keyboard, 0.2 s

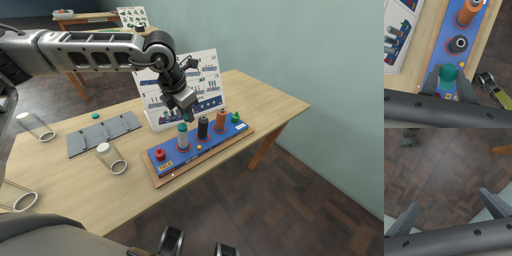R 491 236 87, 0 100 1, 17 -1 98, 110. L -16 286 336, 23 96 18, 63 0 -78, 30. Base. Head 15 46. Camera 465, 0 72 70, 100 0 0

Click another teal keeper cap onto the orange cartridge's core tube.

L> x13 B 40 -2 -5.8
